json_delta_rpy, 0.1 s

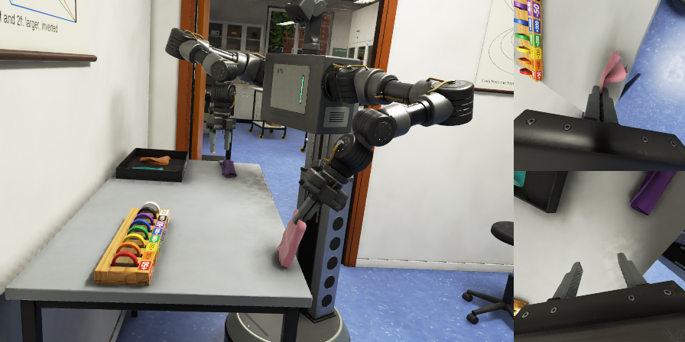R 343 -120 152, 0 1 -100, -98 -22 0, 61. L 464 520 107, 47 -24 -85, -76 38 -53, 3. Base. Camera 1099 1238 464, -55 -80 -25, -83 55 9

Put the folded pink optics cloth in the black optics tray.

{"left": {"position": {"x": 3.9, "y": -4.5, "z": 9.0}, "rotation": {"roll": 1.2, "pitch": 2.4, "yaw": 0.7}, "grip": 0.00}}
